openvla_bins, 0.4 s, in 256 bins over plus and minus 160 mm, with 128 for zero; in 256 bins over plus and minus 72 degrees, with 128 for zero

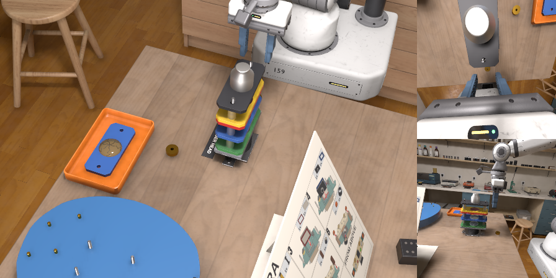R 95 -172 1234, -1 65 76, -94 -28 22, 40. Camera 1011, 2 -64 -76

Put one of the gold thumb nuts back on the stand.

136 153 199 128 128 128 93
